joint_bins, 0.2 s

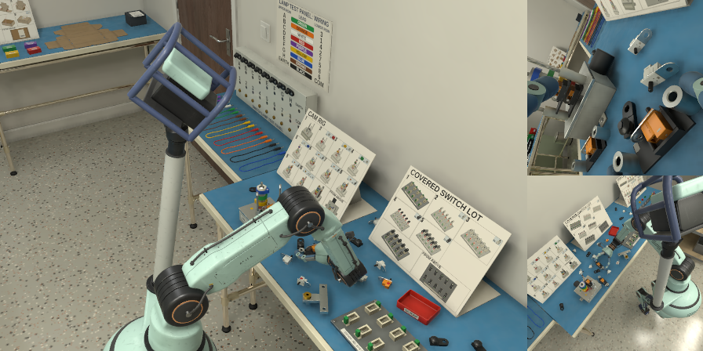R joints -18 45 98 83 73 28, 382 396 56, -28 92 -26, 6 -25 -97, 123, tips 0 -65 147, 63 36 147, -63 36 146. Torso joints 189. Base. Camera 88 -1042 1284, 7 83 -55, 100 -9 -1

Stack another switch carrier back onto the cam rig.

128 128 128 128 128 128 159 128 136 128 118 122 129 139 122 129 128 128 128 128
